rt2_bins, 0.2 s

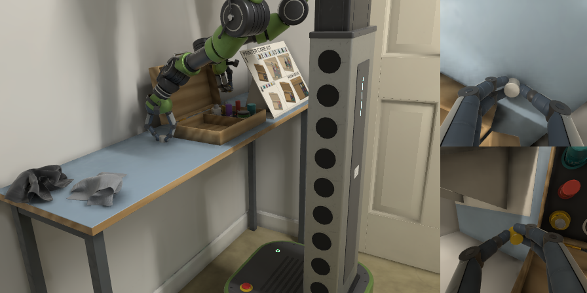R 409 -210 122, -4 -48 -88, -16 87 -47, 7, tips 0 -12 144, 12 8 145, -12 16 146. L 437 194 19, 0 0 -100, 87 49 0, 14, tips 0 16 144, 12 -16 146, -12 -15 147. Base. Camera -477 1200 443, 53 -78 -33, -84 -54 -4

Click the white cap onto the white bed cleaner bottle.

0 128 140 132 153 126 129 255 128 128 128 128 128 128 128 128 128 128 128 128 128 128 128 254 128 128 128 128 128 128 128 128 128 128 128 128
